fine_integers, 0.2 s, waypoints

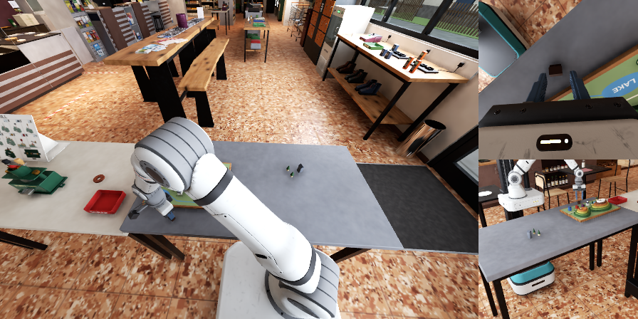R 272 501 51, 1 1 -100, 51 86 1, 40. Base. Camera 2 157 746, 67 6 -74, 9 -100 0
27179,50127,5141,8320,30255,129,3985,0,0,0

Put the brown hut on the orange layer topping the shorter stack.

27111,49829,4719,7857,30376,124,3985,17,2,1
